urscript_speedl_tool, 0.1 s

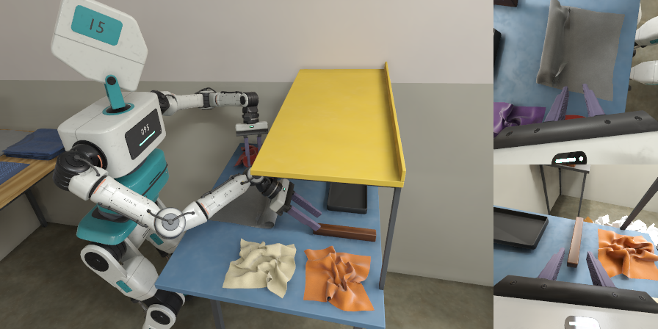R 163 783 900, 76 63 -18, -23 0 -97, 56. L -32 757 1251, 1 94 -35, -100 0 -3, 36. Base. Camera 841, -4 52 85, 100 9 0

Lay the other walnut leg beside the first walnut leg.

speedl(in_tool([0.006, 0.001, 0.023, -0.09, 0.07, 0.06]), a=5) # right
rq_move(144) # right
speedl(in_tool([0.000, 0.000, 0.000, 0.00, 0.00, 0.00]), a=5) # left
rq_move(184) # left
set_base([0.000, 0.000, 0.00])
